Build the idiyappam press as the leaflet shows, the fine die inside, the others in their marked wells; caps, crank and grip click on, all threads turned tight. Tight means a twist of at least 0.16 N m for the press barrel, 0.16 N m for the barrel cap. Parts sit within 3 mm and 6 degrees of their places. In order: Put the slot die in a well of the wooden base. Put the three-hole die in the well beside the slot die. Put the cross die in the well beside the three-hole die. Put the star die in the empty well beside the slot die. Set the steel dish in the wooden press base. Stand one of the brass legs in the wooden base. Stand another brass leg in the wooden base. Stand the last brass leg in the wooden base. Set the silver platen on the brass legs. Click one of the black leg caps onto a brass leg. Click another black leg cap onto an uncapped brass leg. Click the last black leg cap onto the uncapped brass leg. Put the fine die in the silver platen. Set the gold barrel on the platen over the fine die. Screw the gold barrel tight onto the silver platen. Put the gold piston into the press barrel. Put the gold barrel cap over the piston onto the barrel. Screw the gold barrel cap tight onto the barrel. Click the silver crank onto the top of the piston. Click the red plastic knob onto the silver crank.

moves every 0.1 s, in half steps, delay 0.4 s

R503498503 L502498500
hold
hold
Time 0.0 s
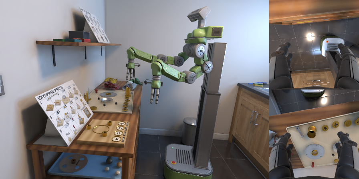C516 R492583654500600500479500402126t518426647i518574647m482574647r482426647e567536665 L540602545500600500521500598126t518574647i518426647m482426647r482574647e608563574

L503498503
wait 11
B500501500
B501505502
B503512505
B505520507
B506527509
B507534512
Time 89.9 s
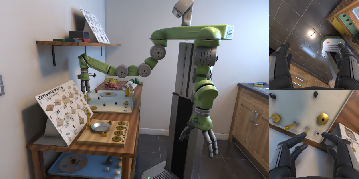C516 R402598570501600499543499410042t519471647i518529646m482529646r482471647e476555571 L571610411500600500442500582126t518574647i518426647m482426647r482574647e596572479

Re504454497
hold
hold
Re502450498
R502498498
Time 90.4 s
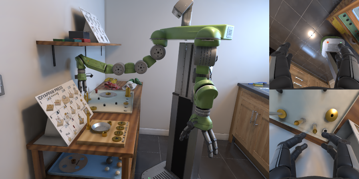C516 R394600578500600500543500410042t519471647i518529646m482529646r482471647e470551574 L571610411500600500442500582126t518574647i518426647m482426647r482574647e596572479

R503498495
hold
hold
Re502450498
Re502450498
hold
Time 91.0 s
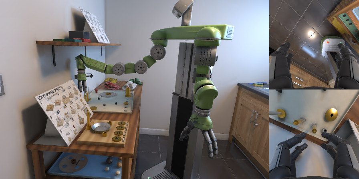C516 R394600577500600500543500410042t519471647i518529646m482529646r482471647e470551574 L571610411500600500442500582126t518574647i518426647m482426647r482574647e596572479

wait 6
R506512499t500505500i500495500m500495500r500505500
R506526501500500498500
R506538501t500506500r500505500
R504540499t500506500i500495500m500495500r500505500
R504536499t500506500i500495500m500495500r500505500
R504526499t500506500m500495500r500505500
Rt500506500i500495500m500495500r500505500
R504502499t500505500i500495500m500495500r500505500
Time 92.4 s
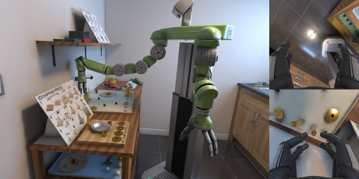C516 R394604577501600500543499410034t519475647i518525646m482525646r482475647e471553574 L572610411500600500442500582126t518574647i518426647m482426647r482574647e596572479

Rt500505500m500495500r500505500
Rt500506500i500495500m500495500r500505500
Rt500503500i500495500m500495500r500505500
Rt500500499i500500499m500495500r500505500
Ri500500499m500495500r500505500
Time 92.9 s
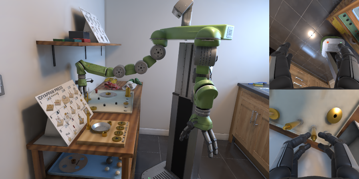C516 R395611577501600500543499410017t519485647i518518646m482518647r482483647e471556574 L571610411500600500442500582126t518574647i518426647m482426647r482574647e596572479

Rt500500499m500495500r500506500
Rm500495500r500506500
Rm500495500r500505500
Rt500504498i500494498m500495497r500505497
Rt500511495i500485494m500486492r500514492
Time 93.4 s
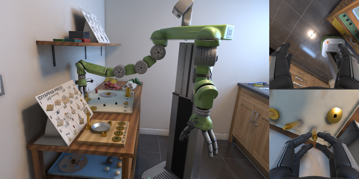C516 R395611577501600500543499410014t519486647i518517647m482511647r482489647e471556574 L571610411500600500442500582126t518574647i518426647m482426647r482574647e596572479

Rt500515493i500479491m500480488r500520488
hold
Ri500480491
Rt500508497i500488495m500488495r500512494
Rt500506498i500491497m500492496r500509496
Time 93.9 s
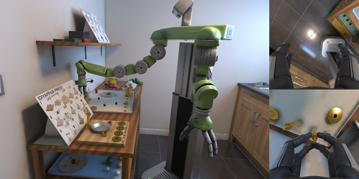C516 R395611577501600500543499410011t519488646i518515646m482506645r482495646e471556574 L571610411500600500442500582126t518574647i518426647m482426647r482574647e596572479

hold
Rm500491496
R504496499
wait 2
R504474499
R506450499
R520434487t500508497i500489496m500489495r500511495
R540432472
R561440450502498500500t500510496i500486495m500487494r500513494
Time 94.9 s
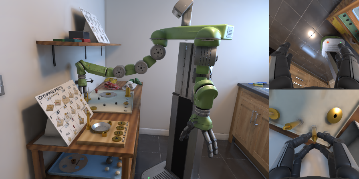C516 R395611577500600500543499410011t519488646i518515646m482506646r482495646e471556574 L571610411500600500442500582126t518574647i518426647m482426647r482574647e596572479

R575452434502496500500t500511495i500484493m500484492r500515492
R578470417500496498500t500512495i500481492m500482491r500518491
R573480408t500514493i500479490m500480489r500520489
R566490403500496498500t500516492i500477489m500478488r500522487
R562496400
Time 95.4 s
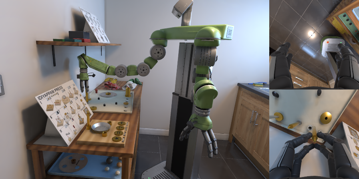C516 R401597572499600500544500410010t519488646i518515646m482506645r482495646e476555571 L571610411500600500442500582126t518574647i518426647m482426647r482574647e596572479

R559500396500496498500
R557500396
R555502397500496498500
R553502395
R548502393
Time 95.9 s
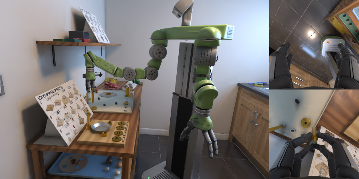C516 R419592548499600500546501411009t519489646i518514646m482505645r482495645e490558561 L572610411500600500442500582126t518574647i518426647m482426647r482574647e596572479

R547504394500498498500
R545504394498496498500
R545502394498496500500
R543502394498496500500
R543504394
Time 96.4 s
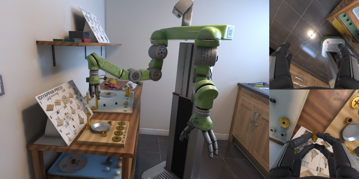C516 R431593523499600501548501412009t519489646i518514646m482505645r482495645e498559550 L572610411500600500442500582126t518574647i518426647m482426647r482574647e596572479

R540504393498496500500
R540504393
R538504393500498500500
R537504395500498500500
R533504400498496500500
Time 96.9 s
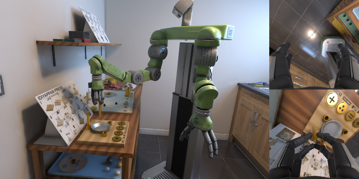C516 R444595492500600501551501414009t519489646i518514646m482505645r482495645e500560537 L572610410500600500442500582126t518574647i518426647m482426647r482574647e596572479

R531504410
R523502436
R514502461
R506500485
R500498498498498500500
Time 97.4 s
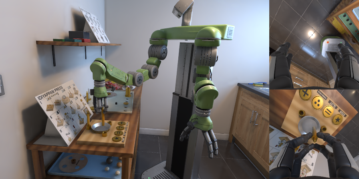C516 R453597464500600502553501415009t519489646i518514646m482505645r482495645e500559519 L572610410500600500442500582126t518574647i518426647m482426647r482574647e596572480

Re505460509
hold
hold
hold
R501498506
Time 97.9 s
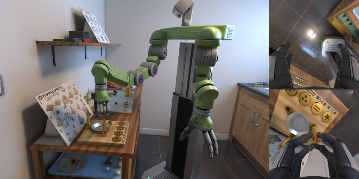C516 R457598453500600501554501416009t519489646i518514646m482505645r482495645e501556513 L572610410500600500442500582126t518574647i518426647m482426647r482574647e596572480

R499498508
hold
hold
hold
hold
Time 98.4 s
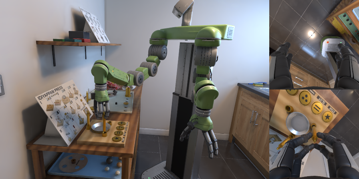C516 R456598453500600501554501416009t519489646i518514646m482505645r482495645e501556513 L572610410500600500442500582126t518574647i518426647m482426647r482574647e596572480

hold
hold
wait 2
R503500508496500501500
R505504509494500503500
R505508509
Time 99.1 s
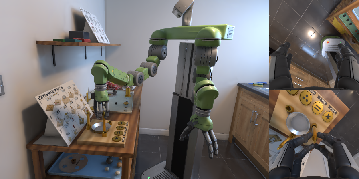C516 R456598454500600501554501416009t519489646i518514646m482505645r482495645e500557513 L572610410500600500442500582126t518574647i518426647m482426647r482574647e596572480

R503508506
R503512504498500500500
R500514502
R500516502
R501518504
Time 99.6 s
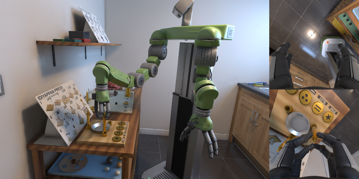C516 R457600455499600498554499416009t519489646i518514646m482505645r482495645e502560515 L572610410500600500442500582126t518574647i518426647m482426647r482574647e596572479

R503516504
R501514504
hold
R501500504
hold
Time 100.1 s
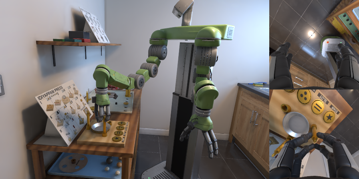C516 R457604454498600497554499416009t519489646i518514646m482505645r482495645e502562516 L572610410500600500442500582126t518574647i518426647m482426647r482574647e596572479

hold
Rt500508497i500488495m500489495r500512495
Rt500499500i500499500m500499500r500501500
R502496502i500501500m500501500r500499500
R500490502t500499500i500502500m500501500r500499500
R501472504t500499499m500502499r500498499
R499452506t500498500i500503500m500502500r500498500
R493438523t500491500i500508500m500512500r500487500
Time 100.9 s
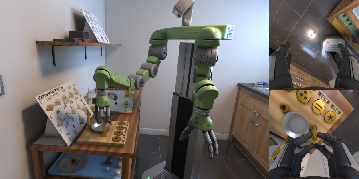C516 R457606455498600497554499416010t519488646i518514646m482506646r482495646e502563516 L572610410500600500442500582126t518574647i518426647m482426647r482574647e596572479

R483434545t500486501i500514501m500518501r500481501
R473444573t500487501i500513501m500518501r500481501
R464458597i500508500
R464476611502500498500i500502500m500506500r500494500
R465488615m500503500
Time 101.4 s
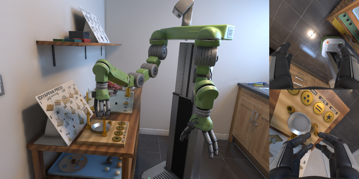C516 R456596457498600497555498416022t519482646i518520646m482513646r482487646e501560516 L572610410500600500442500582126t518574647i518426647m482426647r482574647e596572479

R463496615504500499500i500499500
R461502613
R458506612
R456508610
R454508608
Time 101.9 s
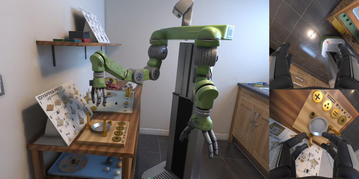C516 R447588482499600497555498416042t519472647i518530647m482528647r482472647e500556530 L572610411500600500442500582126t518574647i518426647m482426647r482574647e596572479

R453508606
R453508606502500500500
R453508606
R453508606
R453510604502502500500
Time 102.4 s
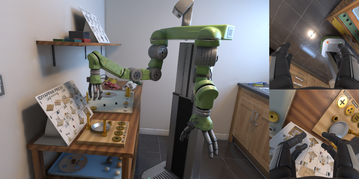C516 R435590510499600498555499416042t519471647i518529647m482529647r482471647e499556545 L572610410500600500442500582126t518574647i518426647m482426647r482574647e596572479

R453510604
R451510605502500500500
R451510605
R453510602
R453510602
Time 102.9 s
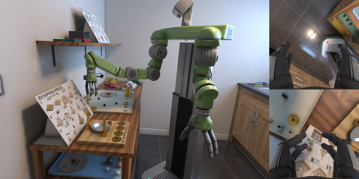C516 R422592538500600498554499416042t519471647i518529647m482529647r482471647e493556556 L572610411500600500442500582126t518574647i518426647m482426647r482574647e596572479

R453510602
R451510603502500502500
R451510603
R456512596
R460510585
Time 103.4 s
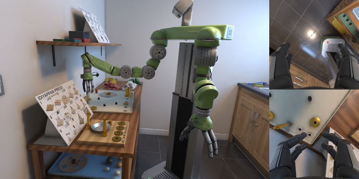C516 R409596565501600499554499416042t519471647i518529647m482529647r482471647e484555567 L572610411500600500442500582126t518574647i518426647m482426647r482574647e596572479

R471508561
R481504537
R494502515
R501498504
hold
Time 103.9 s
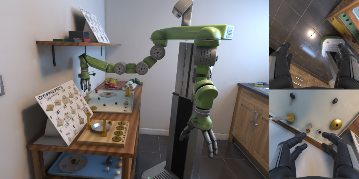C516 R397599590501600499554499416042t519471647i518529647m482529647r482471647e473550579 L571610411500600500442500582126t518574647i518426647m482426647r482574647e596572479

hold
hold
hold
R504498497
R505498495
